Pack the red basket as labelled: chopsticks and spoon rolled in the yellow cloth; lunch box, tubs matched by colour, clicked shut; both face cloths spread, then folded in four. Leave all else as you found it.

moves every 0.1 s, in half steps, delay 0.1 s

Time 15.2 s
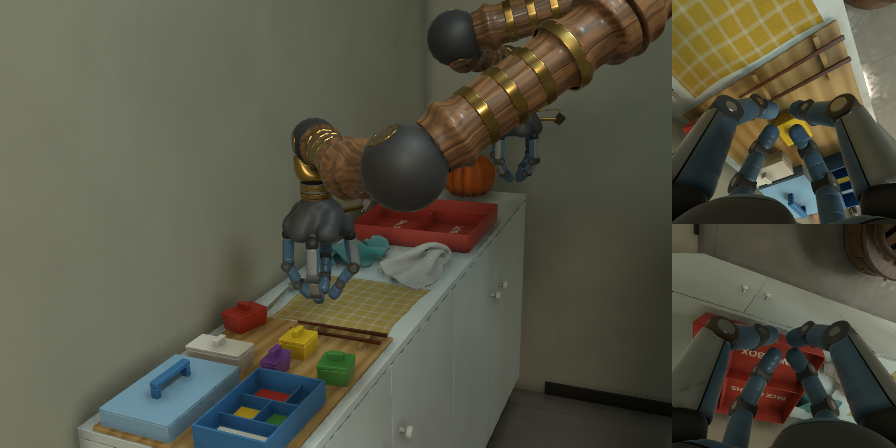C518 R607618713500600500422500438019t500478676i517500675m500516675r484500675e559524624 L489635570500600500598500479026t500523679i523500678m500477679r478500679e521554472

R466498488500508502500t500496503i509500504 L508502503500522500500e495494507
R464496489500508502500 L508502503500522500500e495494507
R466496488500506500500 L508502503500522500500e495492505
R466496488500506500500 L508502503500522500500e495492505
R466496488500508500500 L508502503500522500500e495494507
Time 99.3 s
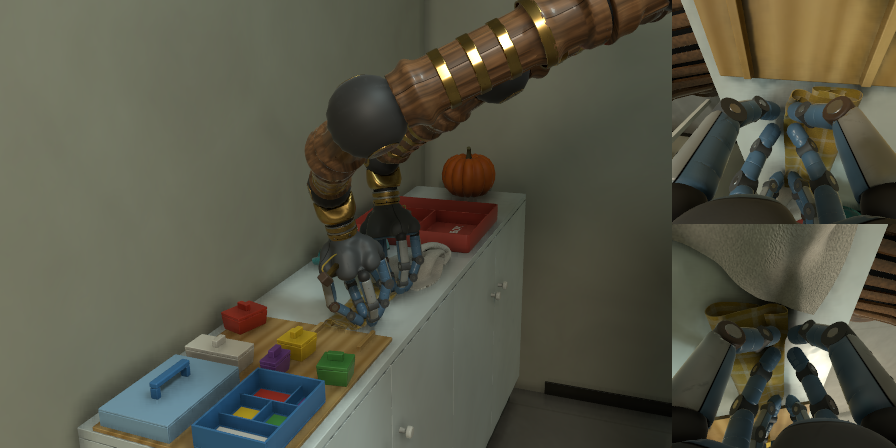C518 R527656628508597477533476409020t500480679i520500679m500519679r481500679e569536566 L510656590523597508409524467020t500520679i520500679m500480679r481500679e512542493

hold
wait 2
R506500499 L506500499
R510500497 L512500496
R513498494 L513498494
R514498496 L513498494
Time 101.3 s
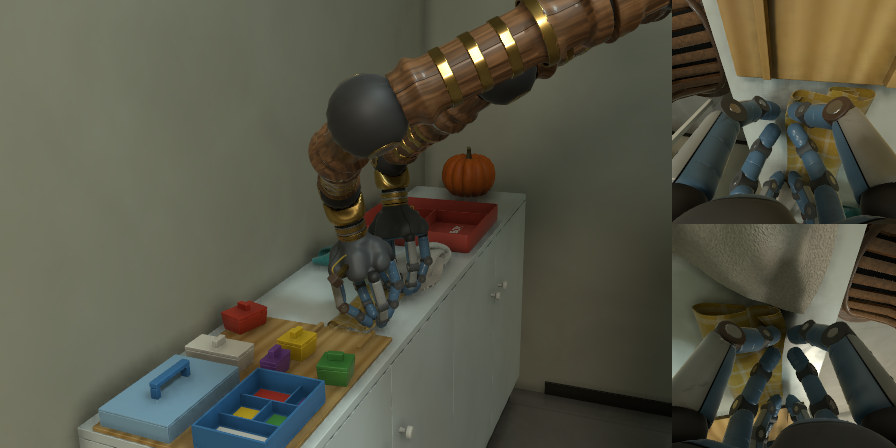C518 R531656626508597477533476409020t500480679i520500679m500519679r480500679e570536562 L514656588523597508409524467020t500520679i520500679m500480679r481500679e512541490

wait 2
R502494500t500496500i503500500m500503500r497500500 L504492499500500502500t500504500i503500500m500497500r497500500
R502486500502500502500t500490500i508500500m500509500r491500500 L504482499501500506500t500511500i508500500m500492500r491500500
R502478500504500503500t500485500i513500500m500514500r486500500 L504470499501500508500t500514500i513500500m500487500r486500500
R502474500504500503500t500484500i517500500m500517500r483500500 L504462497501500508500t500515500i517500500m500483500r483500500
R498472498504500503500t500484500i518500500m500518500r482500500 L501460492499500510500t500510500r487500500
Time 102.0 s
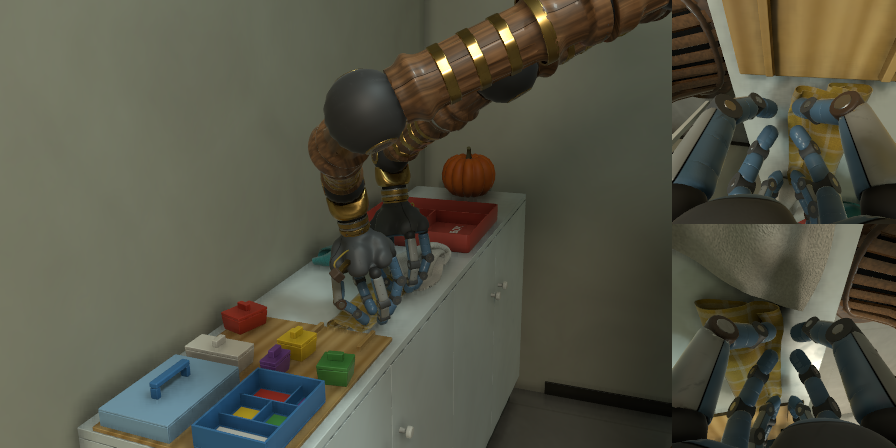C518 R531653626506598479534478408042t500468679i529500678m500529678r471500678e571534559 L515652588519598509408521467041t500532679i529500678m500471679r471500678e510537487

R494472497507500505500t500486500i517500501m500517501r483500501 L498462484497500510500
R487478494507500505500 L493468477497500508500e490468485
R483484490508500503500i506500500m500506500r494500500 L492474471499500506500
R477488491508500501500 L490478467499500504500
R474492489506500501500 L489480463496500503500
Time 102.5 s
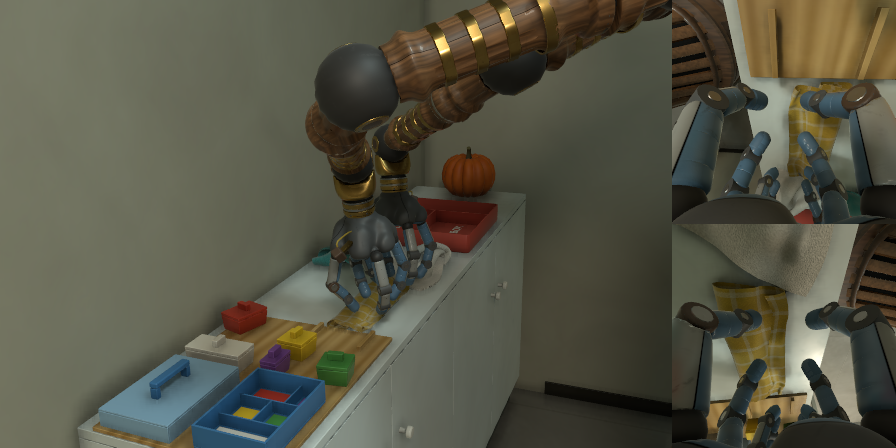C518 R527648624503599486534485407077t500451679i548500679m500548679r452500679e573531553 L512644582511599508407513467059t500539679i539500679m500461679r461500678e508529481

R474496489506500503500 L489480463496500503500
R476498489506500503500 L489482465497500504500
R476496489506500501500 L489482465497500504500
R474496489506500501500 L487480463497500504500e499476476
R474496487506500503500 L489480463497500504500e499476478
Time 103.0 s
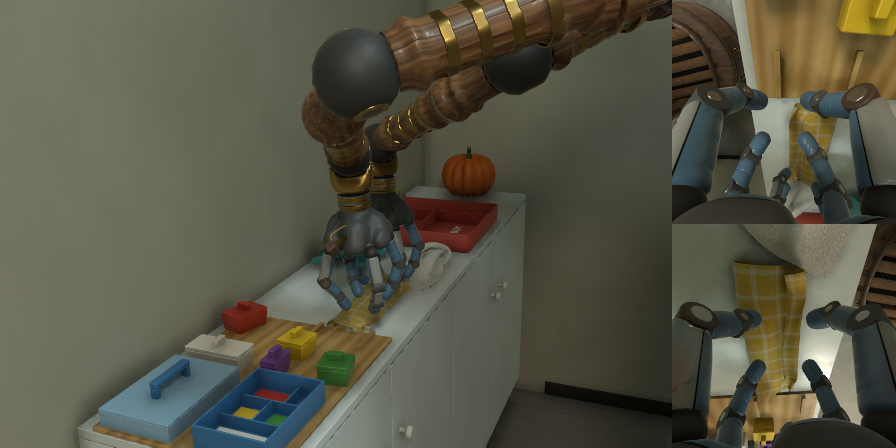C518 R520647621502600492534491406078t500451679i549500679m500549679r451500679e574531551 L508639571507600505406509466059t500539679i539500679m500461679r461500679e508524473

R476498489506500503500 L487480463497500504500e499476480
R476498489506500503500 L489482465497500504500e501480478
R474498489506500501500 L489482465497500504500
R477502491506500501500 L489482463497500504500
R479508491 L489480465497500504500
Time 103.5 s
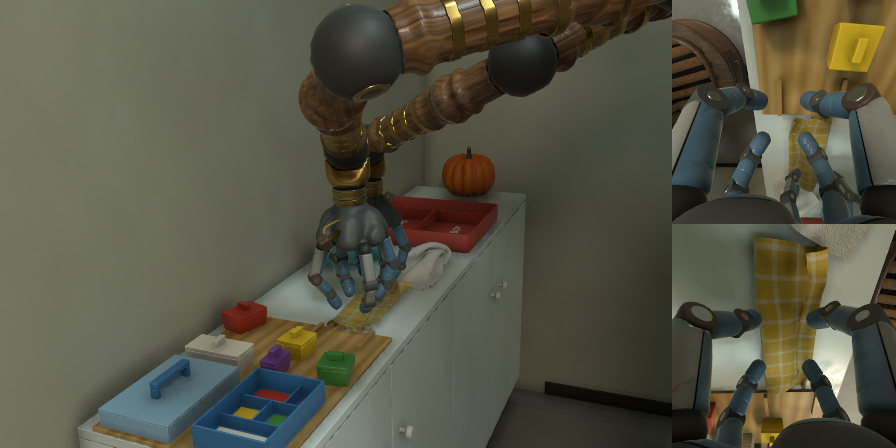C518 R512647618501600498534498406078t500451679i549500679m500549679r451500679e575532550 L504634561503600503406504466059t500539679i539500679m500461679r461500679e509518465

R487514496502500502500 L490482469496500503500
R496518499502500502500 L493486475496500503500
R502516502 L495490480
R502510502 L498492486498500502500
L499494494
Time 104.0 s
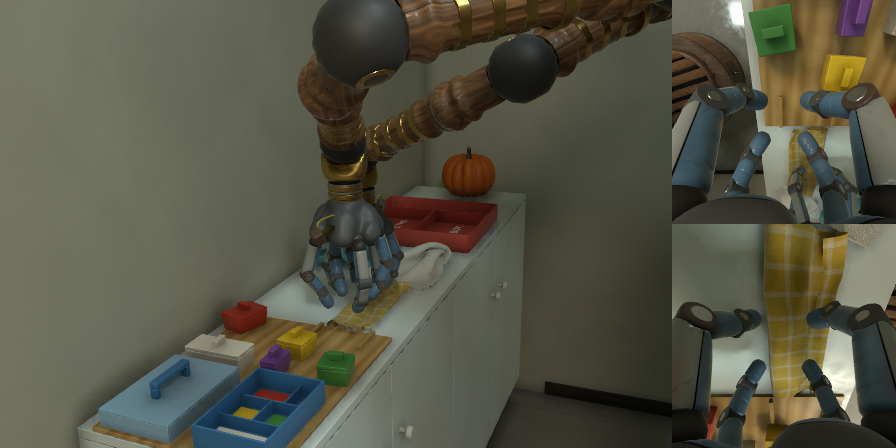C518 R509651617500600500534500406078t500451679i549500679m500549679r451500679e576534551 L501631554500600500406500466059t500539679i539500679m500461679r461500679e510514460

hold
R504498499
hold
hold
R502498502
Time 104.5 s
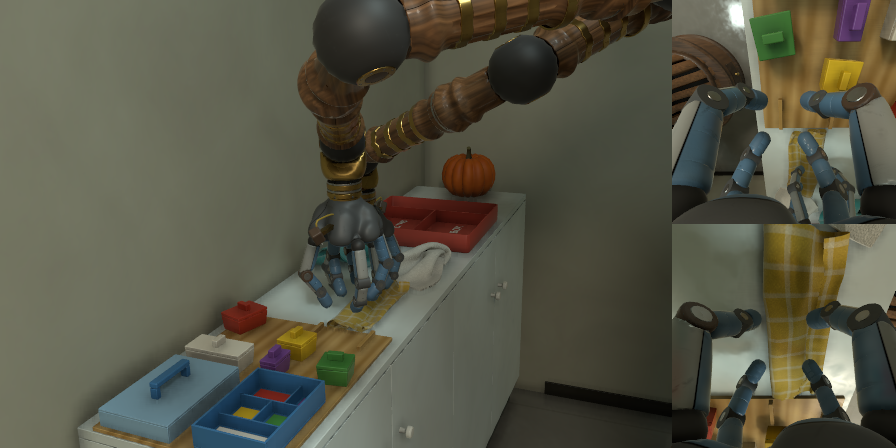C518 R509651617500600500534500406078t500451679i549500679m500549679r451500679e576534551 L501630553500600500406500466059t500539679i539500679m500461679r461500679e510514460

R502502502
R500508500
R500514500
R502516500
R502516500
R500514500
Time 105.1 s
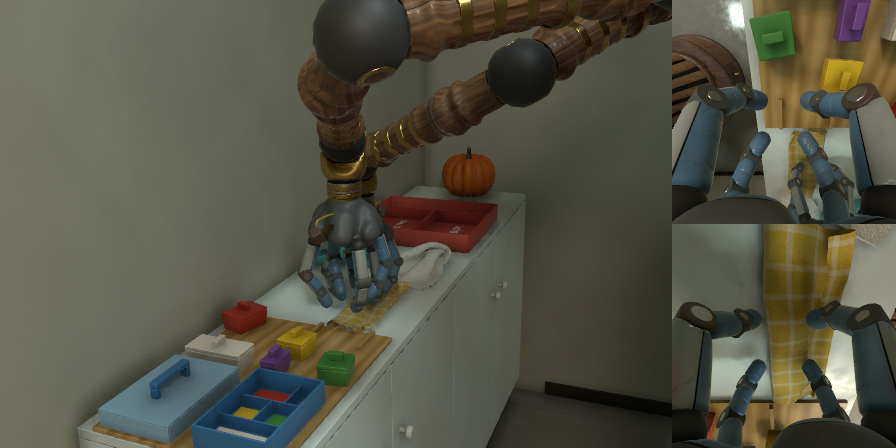C518 R509655617500600500535500406078t500451679i549500679m500549679r451500679e576536552 L501630553500600500406500466059t500539679i539500679m500461679r461500679e510514460

R500510500
R502504500
hold
hold
hold
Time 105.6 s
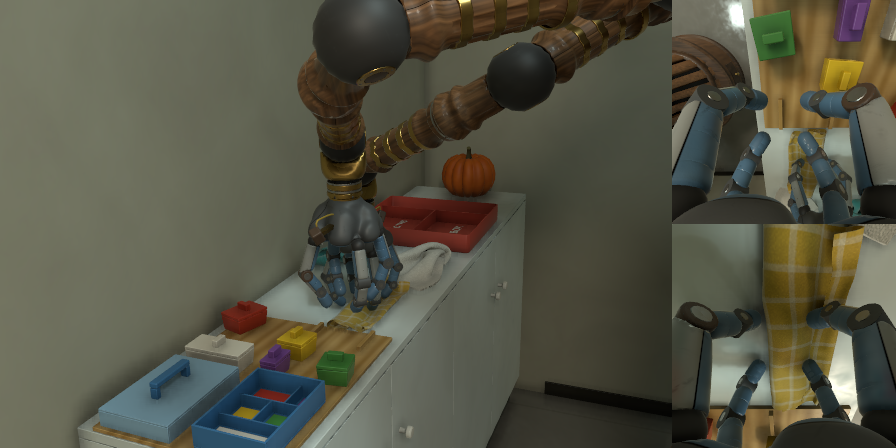C518 R509657617500600500534500406078t500451679i549500679m500549679r451500679e576537553 L501630553500600500406500466059t500539679i539500679m500461679r461500679e510514460

Rt500503500i498500500m500498500r502500500
Rt500505500i495500500m500495500r505500500
Rt500505500
Rt500505500i495500500m500495500r505500500
Rt500505500i495500500m500495500r505500500
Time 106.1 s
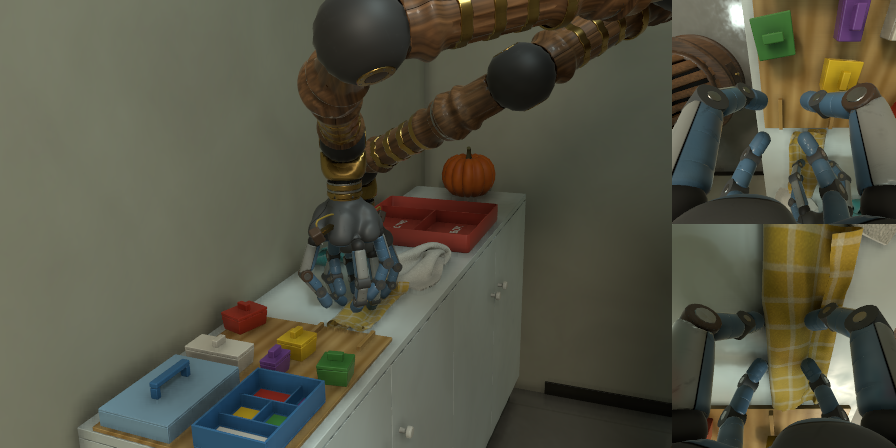C518 R509657617500600500534500406069t500456679i544500679m500545679r455500679e576537553 L501630553500600500406500466059t500539679i539500679m500461679r461500679e510514460

Rt500505500i495500500m500495500r505500500
Rt500505500i495500500m500495500r505500500
Rt500505500i495500500m500495500r505500500
Rt500505500i495500500m500495500r505500500
Rt500505500i495500500m500495500r505500500
